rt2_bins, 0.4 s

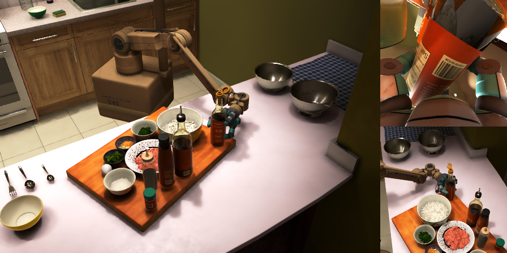R 398 664 139, 99 -13 -3, 13 99 2, 73, tips 0 -57 119, 36 21 118, -36 21 118. Camera 1573 996 1081, -73 -30 -61, -37 93 -2

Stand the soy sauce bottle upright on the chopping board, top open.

0 128 128 125 128 128 128 144 128 128 128 128 128 128 128 128 128
